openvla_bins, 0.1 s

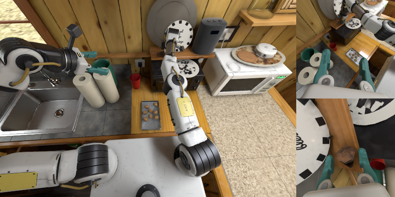R 127 -327 829, -2 7 100, -2 100 -7, 60. L -175 -127 423, 54 -17 83, 58 79 -21, 72. Camera 832, 0 -55 -84

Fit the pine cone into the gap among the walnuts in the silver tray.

128 128 129 128 128 128 212 128 128 128 128 128 128 255
